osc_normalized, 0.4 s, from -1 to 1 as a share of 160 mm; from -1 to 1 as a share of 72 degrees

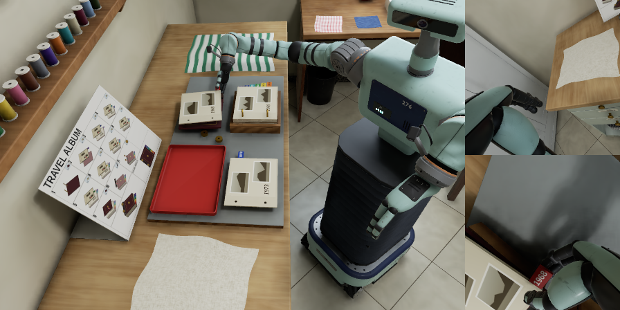R 389 -589 963, 75 65 -10, -6 -8 -99, 18, tips 13 24 105, 20 54 105, 5 54 105. L 497 259 1205, 0 0 -100, -100 0 0, 81, tips 13 10 103, 18 -89 104, 3 -90 105. Base. Camera 903 391 1798, -32 -58 -75, -82 56 -8

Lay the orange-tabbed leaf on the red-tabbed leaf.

[-0.006, -0.005, -0.005, -0.011, 0.044, 0.000, 0.57, 0.000, 0.000, 0.000, 0.000, 0.000, 0.000, 0.000, 0.000, 0.000, 0.000, 0.000, 0.000, 0.000, 0.000, 0.000, -1.00, 0.000, 0.000, 0.000, 0.000, 0.000, 0.000, 0.000, 0.000, 0.000, 0.000, 0.000, 0.000]
